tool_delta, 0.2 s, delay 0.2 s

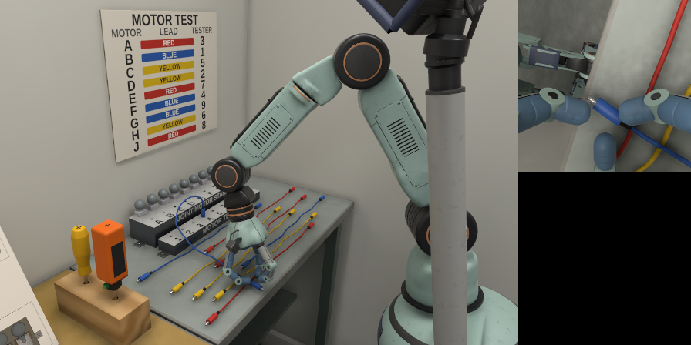R 13 568 765, 25 94 -24, -67 35 65, 25, tips 0 -21 132, 17 10 133, -17 10 132. Base. Camera 587, 1 37 93, 100 -3 0

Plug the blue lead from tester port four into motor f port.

R499504516500500499499t500500500i500500500m500500500 B500500500
